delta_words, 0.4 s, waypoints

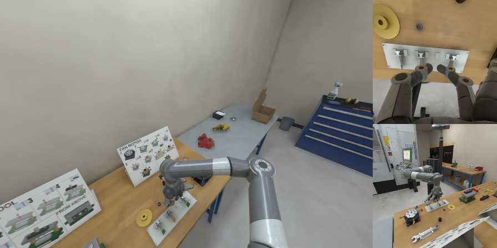R -68 768 380, 1 100 1, 67 -2 74, 9, tips 0 -17 176, 30 125 157, 0 15 178, -30 125 157. Base. Camera 873, 0 54 84, 100 0 0

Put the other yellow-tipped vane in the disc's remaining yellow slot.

R left 21 down 35 near 42 tipaway 0 open 1t500500500i500500500m500500500r500500500
